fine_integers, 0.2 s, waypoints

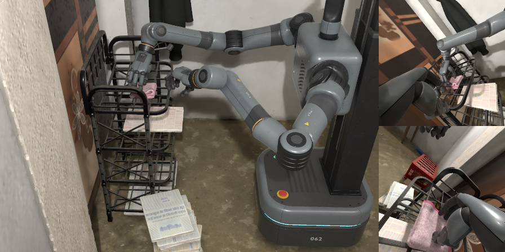R 734 -115 627, 14 0 -99, 28 96 4, 40, tips 17 19 123, 26 75 125, 6 75 124, -15 76 121. L 565 77 729, 31 -30 -90, -63 65 -43, 24, tips 17 -27 123, 25 -67 125, 6 -67 125, -14 -67 121. Camera 468 1401 1544, 4 -80 -59, -100 -4 -1
73375,-11459,62699,4243,29682,332,4010,1719,1859,12333,2612,7527,12454,560,7510,12444,-1515,7566,12139,56457,7683,72945,-10909,26919,-6036,2363,1705,-2704,12338,2536,-6744,12518,560,-6690,12460,-1437,-6708,12145

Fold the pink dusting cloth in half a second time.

73376,-11563,62341,4255,29676,311,4015,1727,1893,12334,2636,7473,12453,560,7459,12440,-1542,7508,12135,56458,7687,72939,-10909,26921,-6037,2403,1709,-2672,12344,2538,-6738,12520,560,-6752,12419,-1410,-6716,12141
